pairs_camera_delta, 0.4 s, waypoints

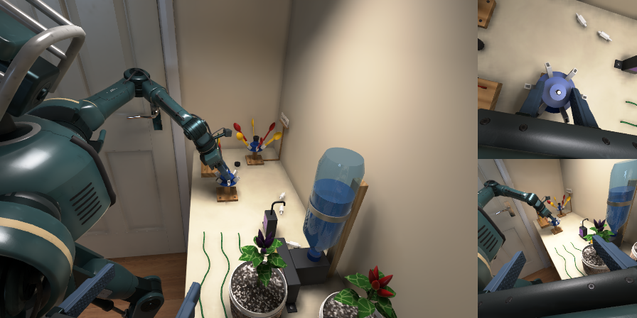R -115 160 308, 20 -28 94, 98 12 -17, 110. L -45 51 898, 46 71 53, 17 52 -84, 42. Base. Camera 619, 4 -85 -52

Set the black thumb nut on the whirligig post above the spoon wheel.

R: position x=+0 y=+0 z=+0 | L: position x=+11 y=-50 z=-9 rotation rx=+2.5 ry=-8.1 rz=-7.0 grip=-3 | base forward=+0 left=+0 turn_left=+0.0
